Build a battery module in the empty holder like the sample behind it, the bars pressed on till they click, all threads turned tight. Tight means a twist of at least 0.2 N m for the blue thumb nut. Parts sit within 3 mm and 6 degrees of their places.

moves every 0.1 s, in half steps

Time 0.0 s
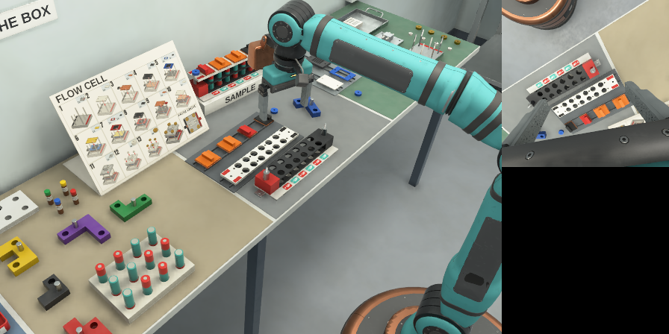C543 R528686503500600500414500449110

R502498500500500500460
R496500493500500500460
R486506485500498500460
R463516466500496500460
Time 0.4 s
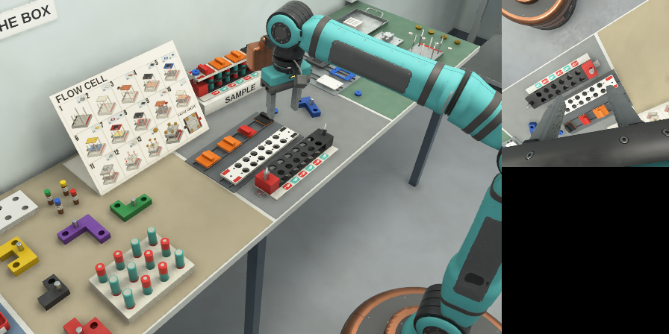C543 R527686502500600500414500448049

R440526447500492500467
R419536429500490500500
R408542420500488500500
R405544414500488500500
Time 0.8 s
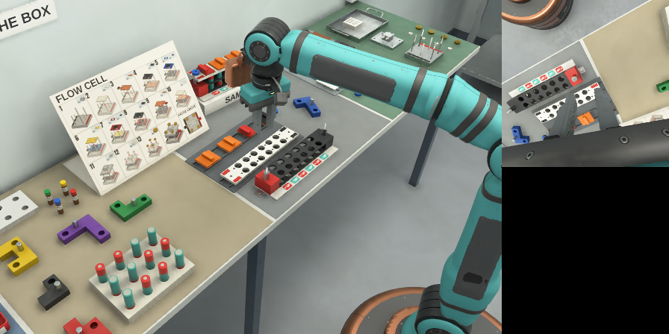C543 R513692491501600500418501443026

R402546413499488502500
R400544411499488502500
R400544411499488502500
R400544411500488502500
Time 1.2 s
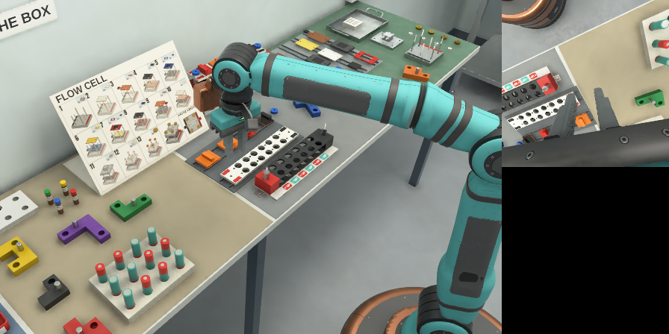C543 R497700477500600500422500438026

R400544413500488500500
R402544413498488500500
R400546413498488500500
R402546413499486502500
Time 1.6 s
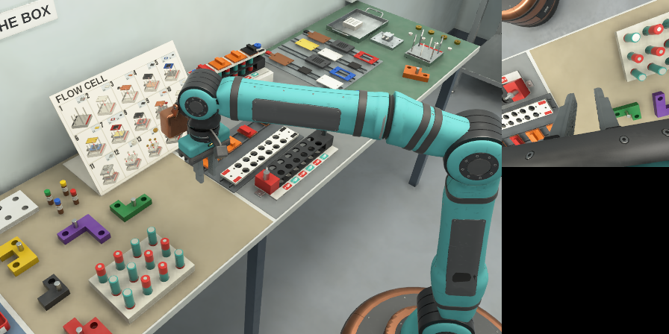C543 R480708463501600500426501433026

R403546415499482502500
R405552416499484502500
R408558420
R424564432500496500500
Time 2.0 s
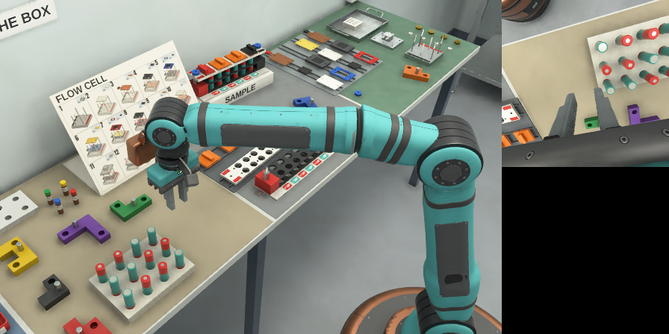C543 R466716452500600500431500427026

R445562452500498500500
R470552470
R488534486
R498518492
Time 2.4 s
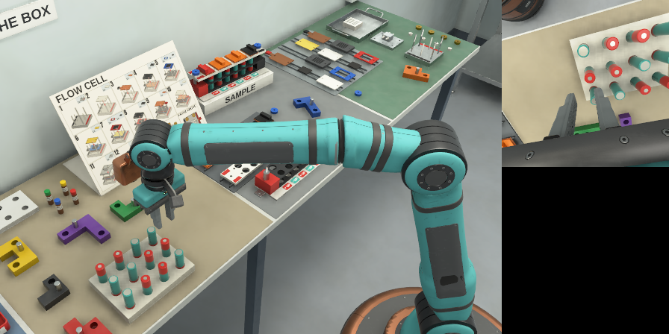C543 R458725445501600500432501427026

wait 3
R502496500
hold
hold
R504494501
R504492501
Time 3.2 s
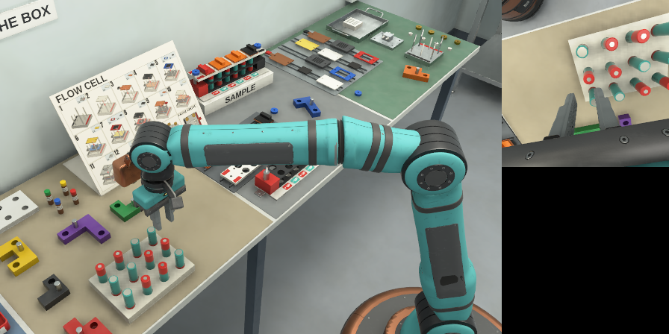C543 R458726445500600500432500427026

hold
R504494499
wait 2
R501520494
R500544490
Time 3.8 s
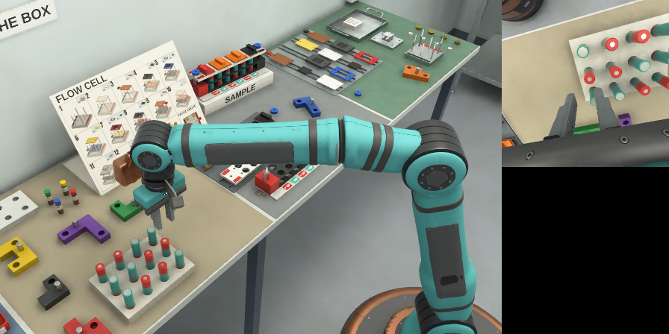C543 R458726445500600500432500427026

R499572486
R501586485
R501580487
R502566493
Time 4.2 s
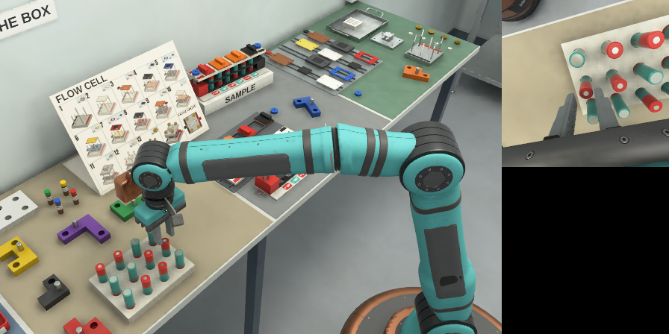C543 R458739443500600500432500427026

R503540497
hold
hold
hold
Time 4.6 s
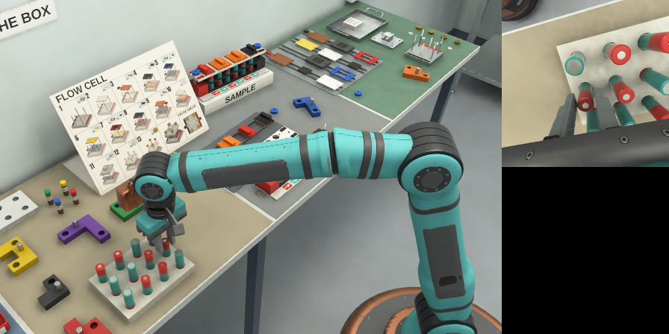C543 R458744443500600500432500427026

hold
R502496500500500500486
hold
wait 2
R502484500
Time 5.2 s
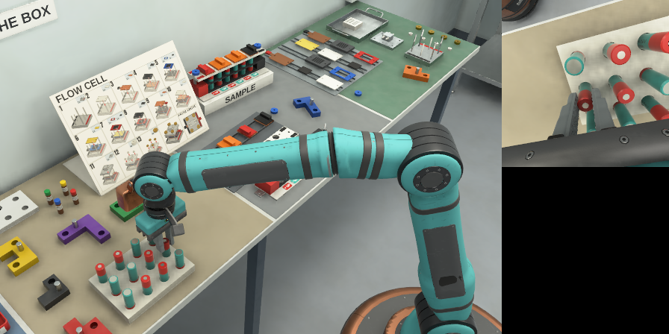C543 R458744443500600500432500427020

R502460500500500502492
R507426504
R516394515
R533382535500500500500
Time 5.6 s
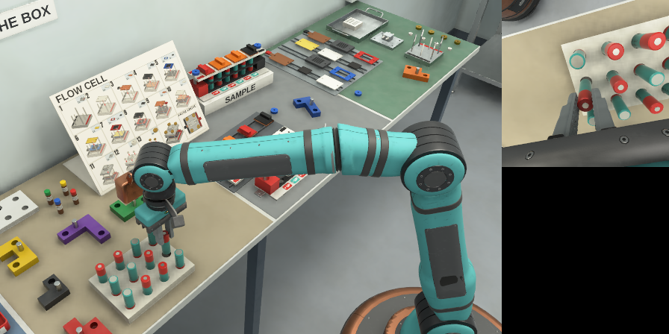C543 R458735443500600500432500427020

R554390559
R574416583
R588446598
R597468608
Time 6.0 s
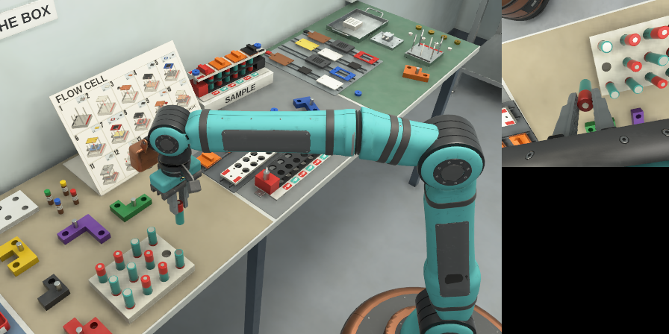C543 R468720455500600500432500427020

R600486611
R602492613
R602496613
R602496613
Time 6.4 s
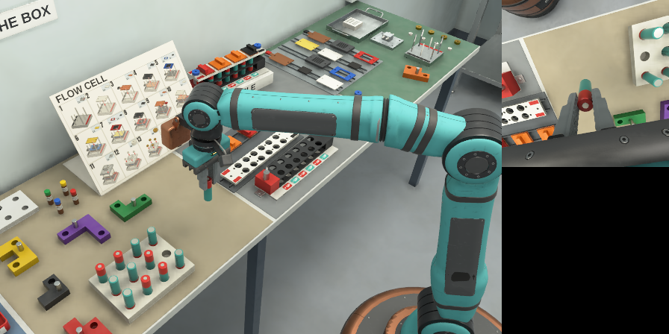C543 R484719473500600500432499427020

R600498613
R600498613
R600498613
R602498613
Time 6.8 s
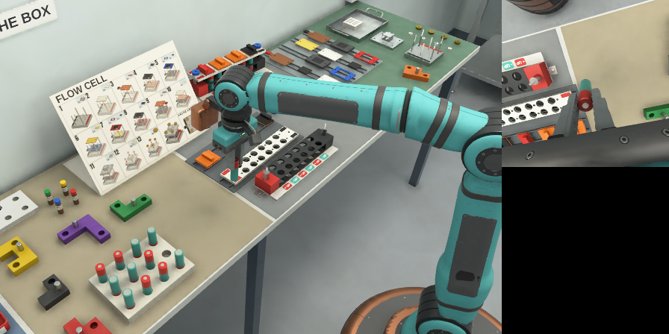C543 R498719489500600500432499427020

R600498613
R600504611
R598516612
R588530598
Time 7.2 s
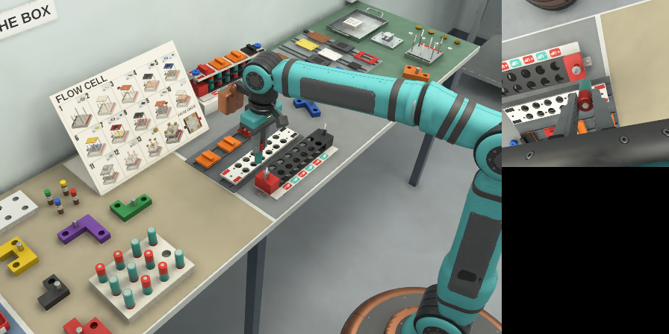C543 R516720509500600500432499427020

R568546574
R544548547
R522538523
R511522510
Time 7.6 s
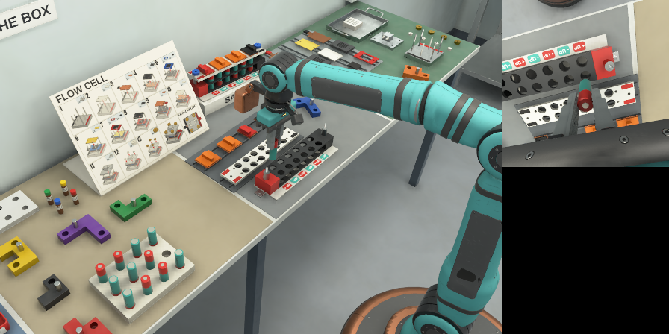C543 R525727519500600500432500427020

hold
R502502500
hold
hold
hold
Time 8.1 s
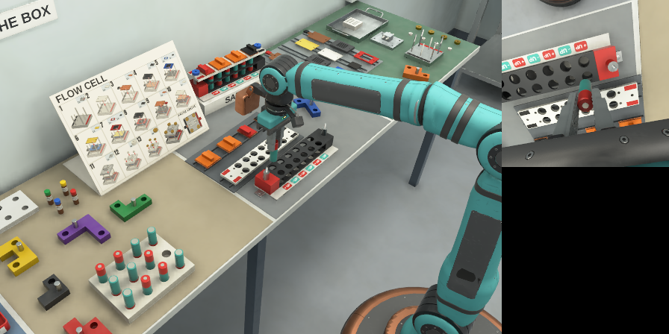C543 R525729520500600500432500427020

hold
R501498498
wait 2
R502510493
R503520489500498500500
R503524487
